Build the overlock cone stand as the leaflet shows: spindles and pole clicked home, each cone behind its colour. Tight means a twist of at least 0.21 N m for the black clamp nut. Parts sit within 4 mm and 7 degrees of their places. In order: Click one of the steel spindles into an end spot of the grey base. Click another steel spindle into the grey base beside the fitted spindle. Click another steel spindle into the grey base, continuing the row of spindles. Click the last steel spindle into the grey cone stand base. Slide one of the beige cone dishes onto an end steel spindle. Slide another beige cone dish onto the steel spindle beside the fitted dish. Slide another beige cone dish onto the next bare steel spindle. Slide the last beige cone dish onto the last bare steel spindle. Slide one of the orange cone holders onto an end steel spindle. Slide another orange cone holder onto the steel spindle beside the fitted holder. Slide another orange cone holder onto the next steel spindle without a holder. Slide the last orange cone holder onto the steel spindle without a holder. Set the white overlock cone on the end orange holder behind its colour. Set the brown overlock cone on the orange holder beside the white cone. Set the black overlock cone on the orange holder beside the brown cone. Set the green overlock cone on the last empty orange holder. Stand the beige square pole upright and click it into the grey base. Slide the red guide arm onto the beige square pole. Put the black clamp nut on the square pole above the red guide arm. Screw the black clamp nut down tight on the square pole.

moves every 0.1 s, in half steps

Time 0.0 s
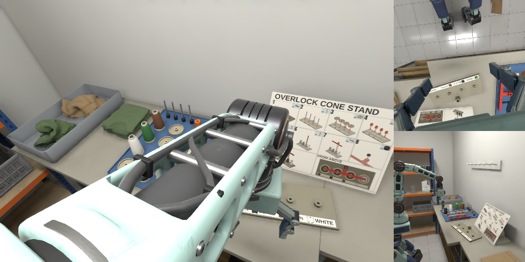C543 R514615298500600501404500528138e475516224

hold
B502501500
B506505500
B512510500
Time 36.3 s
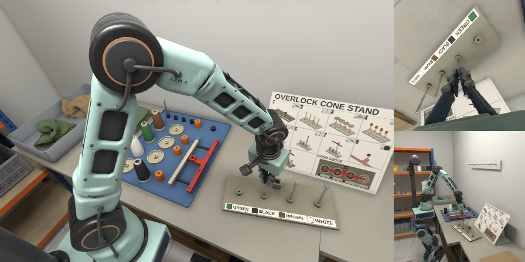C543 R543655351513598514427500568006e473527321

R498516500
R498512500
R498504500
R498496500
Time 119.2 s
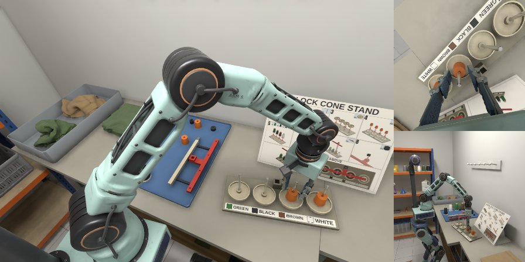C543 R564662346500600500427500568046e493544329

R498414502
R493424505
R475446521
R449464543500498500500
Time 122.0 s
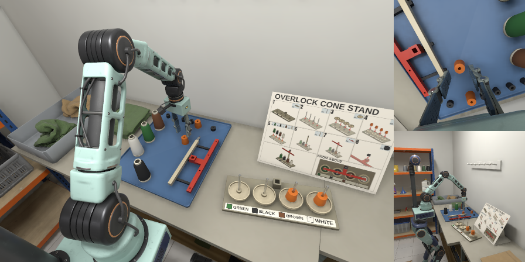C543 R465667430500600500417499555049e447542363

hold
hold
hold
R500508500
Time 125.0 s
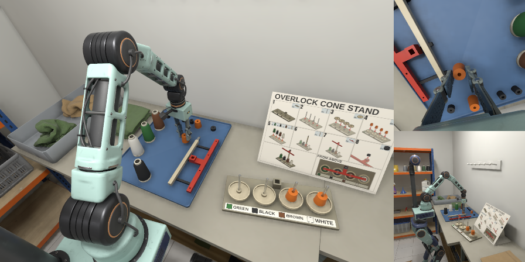C543 R467670428500600501417499555032e448543363

R559446441500504500500
R566452434498504500500
R569458431498504500500
R573462428498504500500
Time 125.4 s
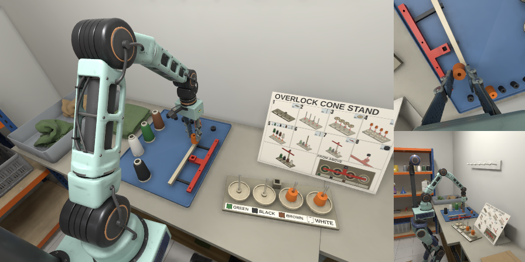C543 R481659414500600501418499558032e452533351

R572464426498506500500
R574466426
R573468428498504498500
R574470426500506498500
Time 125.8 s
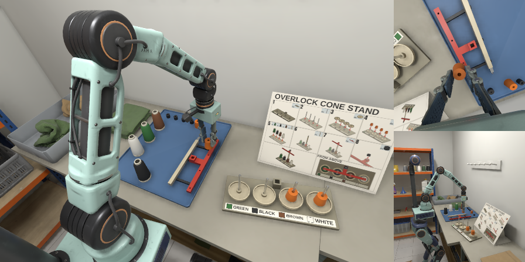C543 R497652397500600501420499560032e456528341

R574472426500506500500
R574474426498504500500
R574476426498504500500
R574476426500504500500
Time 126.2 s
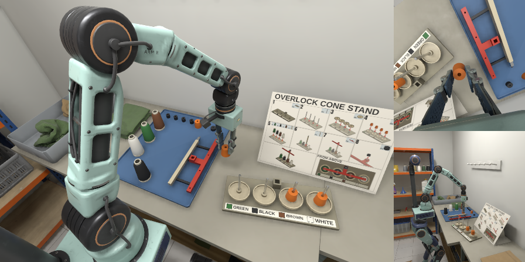C543 R513646381499600501423499563032e460525332

R576476426500506500500
R574478426
R574482426498504498500
R574486424498506498500
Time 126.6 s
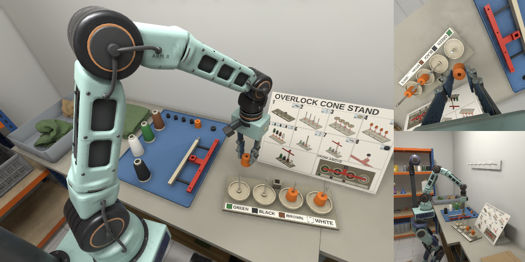C543 R529641364499600501425499566032e465525327

R569492431
R560498439500502500500
R540506461
R519514482
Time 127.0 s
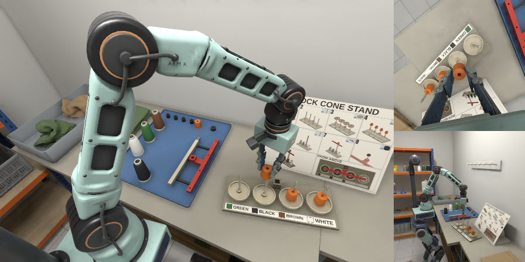C543 R542640351499600501426498567032e471527325

R505512495
hold
hold
hold
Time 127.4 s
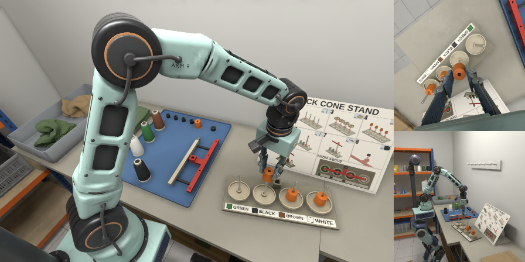C543 R543642351500600501426499567032e472528325

R500504500
R500510500
R498514502
R498512502
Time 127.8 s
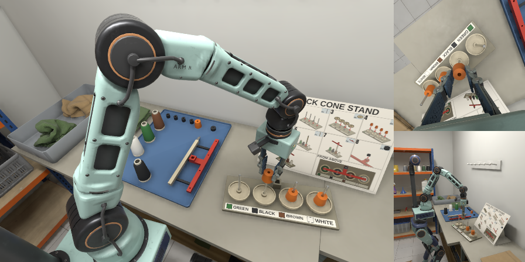C543 R543644351499600501426499567032e472528325

R500506500
hold
hold
hold
R500508500
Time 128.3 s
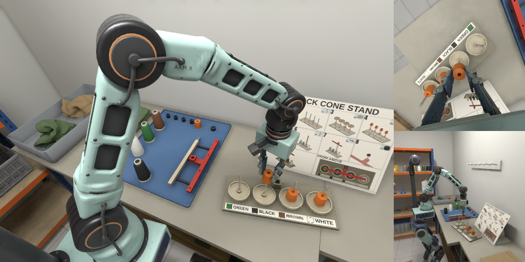C543 R543645351500600501426499567032e473528326

R500520500
R500538500
R500552500
R500564500
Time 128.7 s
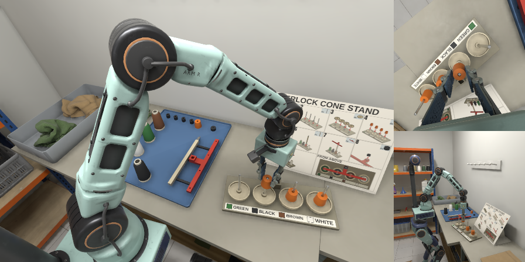C543 R543654351499600501426499567032e476531328

R500570500
R500558500
R500542500
R500526500
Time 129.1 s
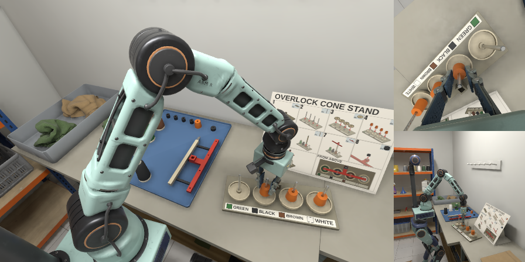C543 R543666351500600501426499568032e482535331

R500516500
R498508500
hold
hold
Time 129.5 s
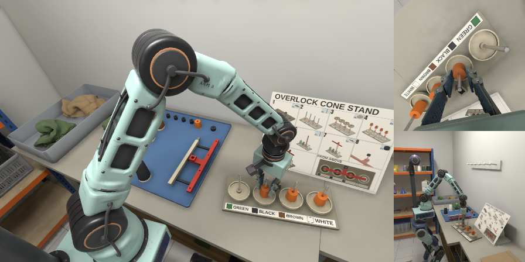C543 R543667351500600501426499568032e483536331

R500500500500500500514
hold
hold
hold
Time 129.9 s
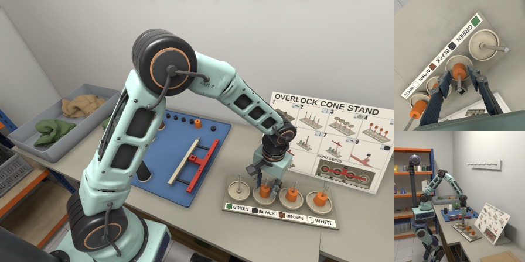C543 R543667351500600501426499568046e483536331

R500492500
R500478500
R500456500
R500430500
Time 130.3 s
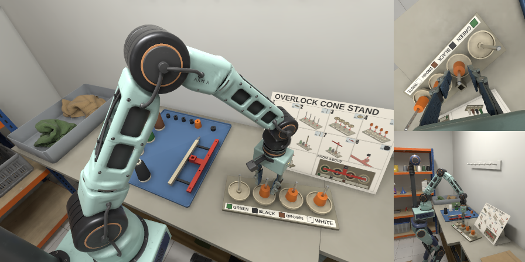C543 R543660351500600501426499567046e480534330

R500418502
R497424505
R488442522500498500500
R470462550500494500500
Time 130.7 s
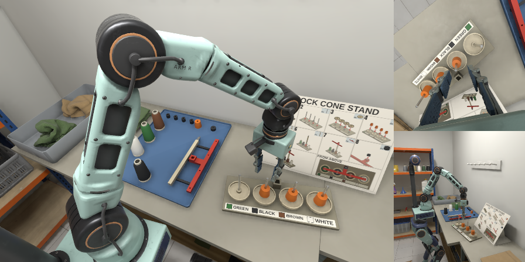C543 R541645354500600501425499567046e472528326

R456480575498486500500
R450492586498480500500
R449502590500478500503
R449506590500478500500
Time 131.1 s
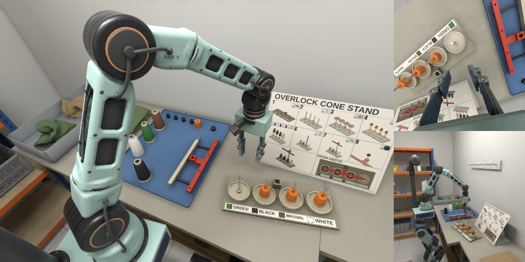C543 R530644373500600500417500555049e467528331

R447510590500476502500
R445512591502476502500
R448514588502476500500
R448514588500476500500
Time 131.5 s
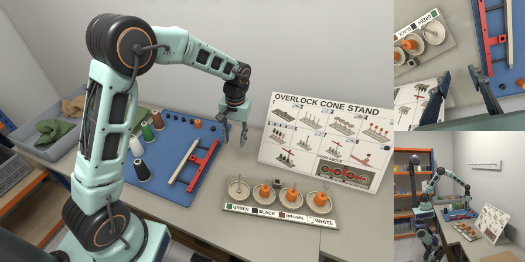C543 R518646393500600500408500539049e466530338

R447516592500478500500
R447518590502478500500
R446520589502476500500
R448520588502476500500
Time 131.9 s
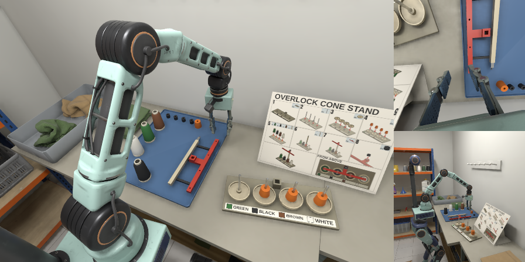C543 R507650413500600500402500522049e464535348

R448520588502478500500
R448520588500478500500
R446522589500476500500
R446526589502476500500
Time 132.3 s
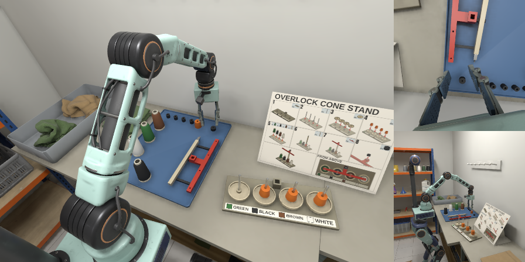C543 R495655432500600500400500505049e463544360

R448526586502478500500
R450528588502476500500
R452532584502480500500
R455534577502484502500
